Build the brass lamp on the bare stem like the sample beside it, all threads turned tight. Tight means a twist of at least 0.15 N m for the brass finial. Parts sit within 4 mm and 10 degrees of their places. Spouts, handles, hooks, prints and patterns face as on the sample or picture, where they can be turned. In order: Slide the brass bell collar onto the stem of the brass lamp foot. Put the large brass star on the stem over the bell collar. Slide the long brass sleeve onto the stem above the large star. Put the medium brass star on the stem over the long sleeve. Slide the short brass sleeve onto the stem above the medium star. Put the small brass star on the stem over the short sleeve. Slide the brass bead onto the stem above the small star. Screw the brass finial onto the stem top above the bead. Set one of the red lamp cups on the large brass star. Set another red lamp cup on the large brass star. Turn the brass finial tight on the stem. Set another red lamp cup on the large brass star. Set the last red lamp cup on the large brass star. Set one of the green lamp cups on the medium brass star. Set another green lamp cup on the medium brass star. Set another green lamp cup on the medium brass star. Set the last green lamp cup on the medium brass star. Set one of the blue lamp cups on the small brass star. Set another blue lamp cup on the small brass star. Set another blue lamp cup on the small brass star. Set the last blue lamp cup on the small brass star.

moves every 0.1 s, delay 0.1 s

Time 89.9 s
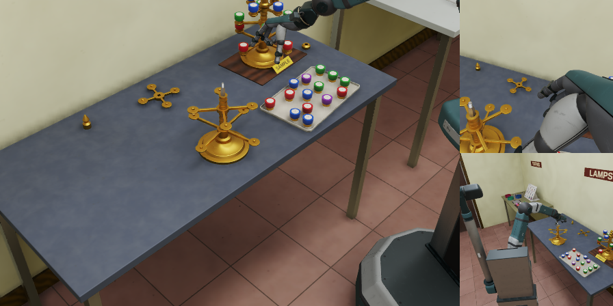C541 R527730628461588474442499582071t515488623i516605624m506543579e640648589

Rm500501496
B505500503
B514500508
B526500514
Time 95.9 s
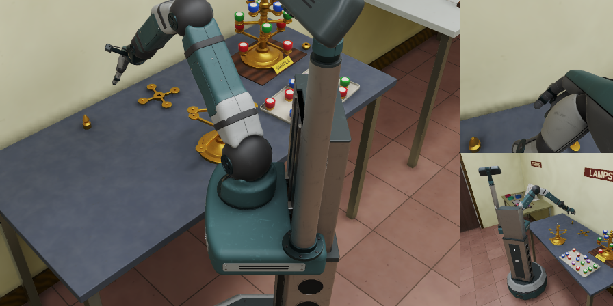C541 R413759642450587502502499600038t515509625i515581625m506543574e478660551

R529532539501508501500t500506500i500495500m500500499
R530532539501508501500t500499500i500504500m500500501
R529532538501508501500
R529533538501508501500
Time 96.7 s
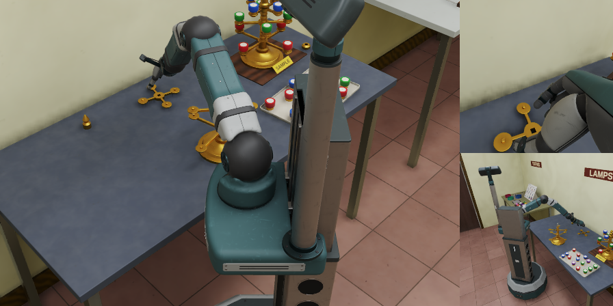C541 R437789675450585515525498597035t515513625i515581625m506544575e482690576

R510530517501503501500
R505518508
hold
R501500500
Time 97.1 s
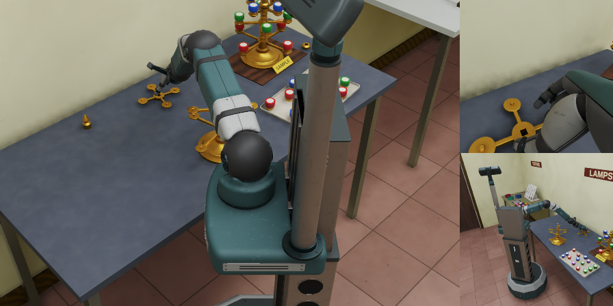C541 R439797680449585517527498596035t515513625i515581625m506544575e483699579

hold
R500502500
R498510500
R497519500500499500500
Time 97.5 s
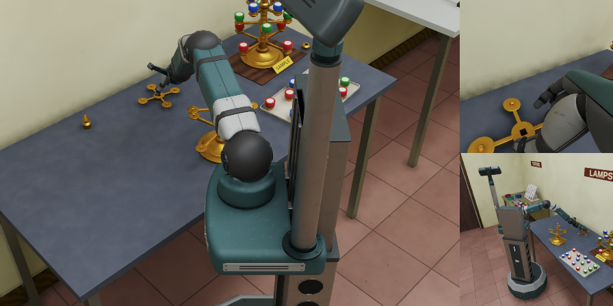C541 R440798680449584517527497596035t515513625i515581625m506544575e483699579

R496521500
R496517500t500506500i500494500
R498510500t500512500i500488500
R499505501t500512500i500488500
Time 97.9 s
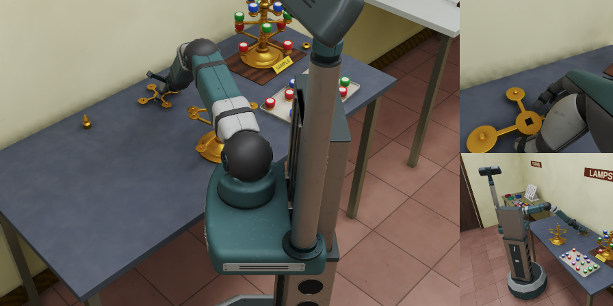C541 R438806680449585516526497596031t515515625i515579626m506544575e482706581

Rt500504499i500496499
Rt500515496i501486496m500500497
Rt502529490i504472490
Rt503539485i505463485m500500497
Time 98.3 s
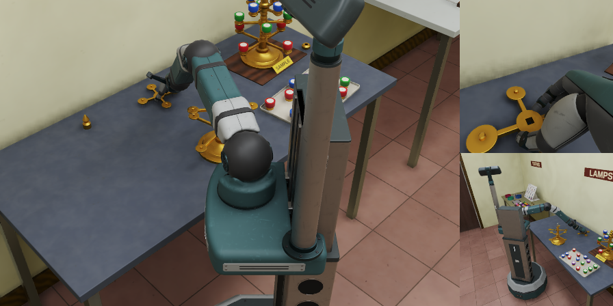C541 R438807680449585516526497596019t516523624i516571625m506544572e482707581

Rm500500497
Rt503538485i505463484m500500497
R500500500i504463484m500500497
R501497500t503537485m500500497
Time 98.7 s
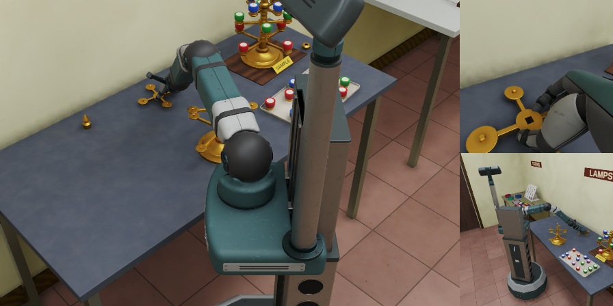C541 R438807680449584516526497596018t516524624i515570625m506544569e482707581

R501494500t503533488i506468488m500500497
R500491500t502526492i504475492m500500497
R500490499t501519495i503482495m500500497
R501489499t500511498i502489498m500500497
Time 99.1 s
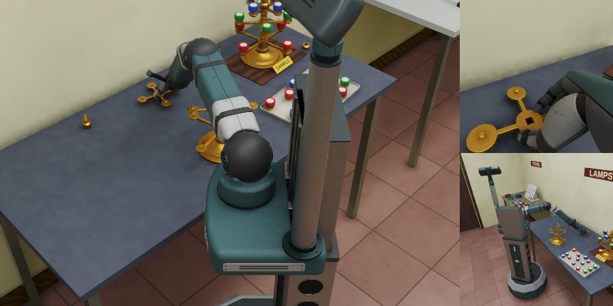C541 R438804680449585516526497596019t516523624i514570625m506544565e482704580

R503487498t501514497i503486497m500500497
R507480494t501517496i503484496m500501498
R512472489500501500500t502522494i503480494
R518466483500502500500t503528491i504474491
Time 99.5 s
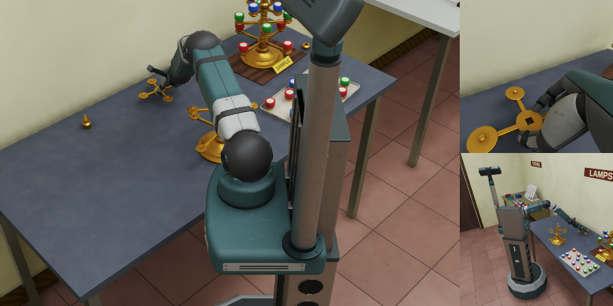C541 R441796678449585517527497596020t515523624i515570625m506544562e483695578

R524463478499502500500t503532489i504469488
R527462475499503500500t504535487i505467487
R527462474500503500500t504537486i507465486
R527463474500503500500t504536487
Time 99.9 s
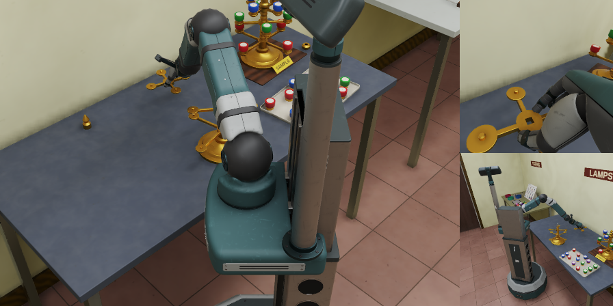C541 R451780668450584519531497595019t515523624i514570625m506545562e489676570

R528463474499503499500t503534488i506467488
R528464474499503499500t503532489i505470489
R528463474499503500500t503529491i505473491
R528464474500504500500t502526492i504476492
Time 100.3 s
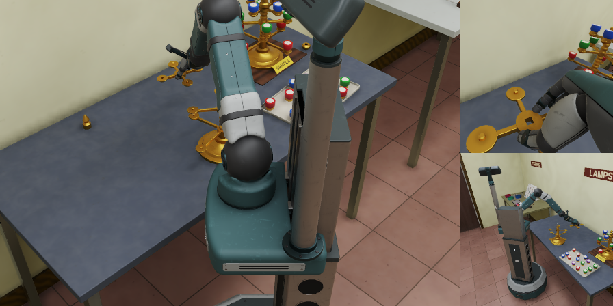C541 R462767658451585521535497594019t515523624i514570625m506545562e494664561

R527465475500504500500t502523493i504478493
R523470479499503500500t502522494i503479494
R517477484499502500500t502521495i504480495
R510487491i503480494
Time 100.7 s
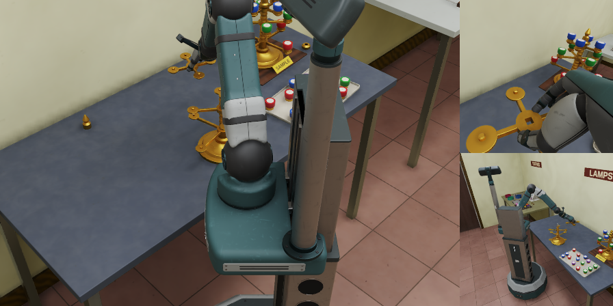C541 R472753648452585523540497592019t515523624i515570625m506545562e500651548

hold
R500499500500500500500
R500500500
Rt502523494i504479494
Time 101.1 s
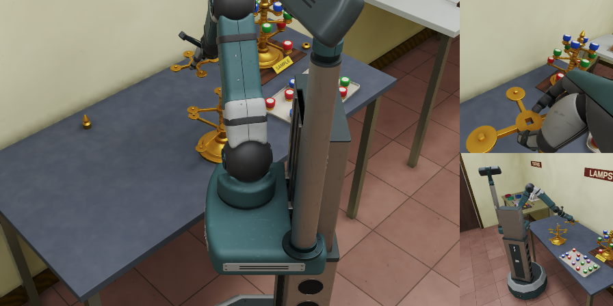C541 R474751647452585524541497591020t515522625i514570625m506545562e501649544

hold
hold
B498500503
Rt502524493i502478493 B490500512
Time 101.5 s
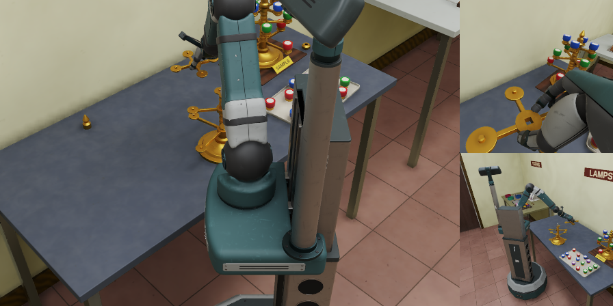C541 R473751647452585523540497592019t515523625i516570625m506545562e502649544

B479500523
R501499500 B468499530
B459499535
B450499546
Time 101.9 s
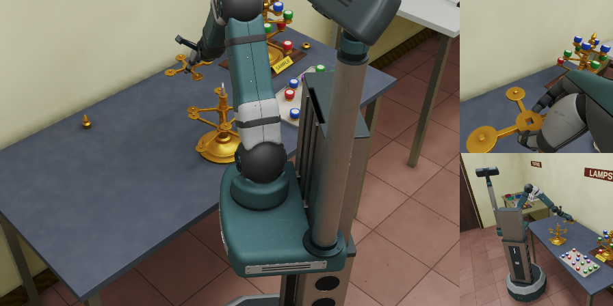C541 R469751641450585518529497596019t515523624i514570625m506545562e509649542

R500499499 B444499555
B438498564
B435498571
R500500500 B433497574
